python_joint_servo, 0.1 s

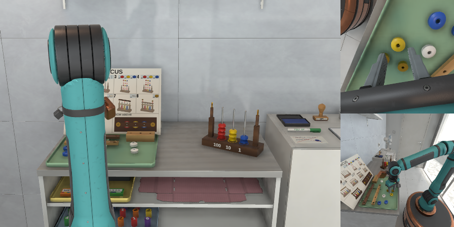R joints -31 -9 123 -1 66 61, 471 242 64, 0 -1 -100, 50 86 -1, 39. Camera -658 -412 599, 91 27 -31, 28 -96 0
arm.servo_j([-0.536, -0.149, 2.146, -0.009, 1.144, 1.065])
arm.gripper.move(0.039)

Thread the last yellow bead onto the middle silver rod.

arm.servo_j([-0.545, -0.138, 2.167, 0.001, 1.113, 1.076])
